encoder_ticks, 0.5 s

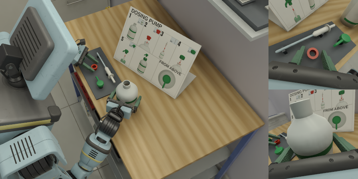R joints 34 3 -16 126 -149 56 -19, 523 -45 92, 74 64 -21, 65 -76 0, 110. L joints 30 38 -1 129 -120 73 -16, 472 240 32, 54 -53 -65, -70 -71 0, 50. Torso joints 379. Camera 185 -723 1210, 28 50 -82, 88 -48 0
2438,2079,1862,3481,347,2683,1828,110,2394,2486,2041,3517,677,2877,1871,50,379

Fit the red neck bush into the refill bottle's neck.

2438,2079,1862,3482,347,2683,1828,110,2394,2486,2041,3517,677,2877,1871,0,379
